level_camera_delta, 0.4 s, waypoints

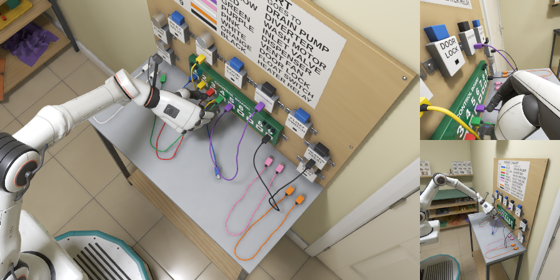R -18 1225 632, 54 69 48, 66 0 -75, 22, tips 22 34 177, 21 93 178, 9 61 102, -14 57 94, -30 56 85. Base. Camera 1368, -1 92 38, 100 1 0

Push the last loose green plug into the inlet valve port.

R428478482500476504493t500506499i500499500m500500503r500500500l500500499
